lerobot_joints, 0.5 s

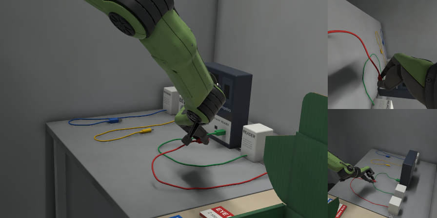R joints -39 64 75 30 3, 343 -540 88, 59 -33 -73, 58 81 10, 2, tips 15 34 125, 16 56 126, 7 45 64, -10 42 56. Torso joints 826. Base. Camera -728 -696 484, 93 22 -29, 24 -97 4
{"j1.pos": -39.1, "j2.pos": 63.7, "j3.pos": 74.6, "j4.pos": 29.8, "j5.pos": 2.8, "grip.pos": 2, "thumb_x.pos": 14.6, "thumb_y.pos": 33.5, "thumb_z.pos": 124.8, "index_x.pos": 15.9, "index_y.pos": 56.3, "index_z.pos": 126.1, "middle_x.pos": 6.6, "middle_y.pos": 45.0, "middle_z.pos": 63.7, "ring_x.pos": -9.9, "ring_y.pos": 42.2, "ring_z.pos": 56.5, "t1.pos": 826.5, "forward.pos": 0.0, "left.pos": 0.0, "turn_left.pos": 0.0}

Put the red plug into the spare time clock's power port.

{"j1.pos": -39.2, "j2.pos": 64.1, "j3.pos": 74.9, "j4.pos": 29.5, "j5.pos": 2.9, "grip.pos": 0, "thumb_x.pos": 14.6, "thumb_y.pos": 43.6, "thumb_z.pos": 121.8, "index_x.pos": 17.1, "index_y.pos": 47.0, "index_z.pos": 123.1, "middle_x.pos": 6.5, "middle_y.pos": 45.1, "middle_z.pos": 63.6, "ring_x.pos": -9.9, "ring_y.pos": 41.5, "ring_z.pos": 57.0, "t1.pos": 826.7, "forward.pos": 1.6, "left.pos": 0.0, "turn_left.pos": 0.1}
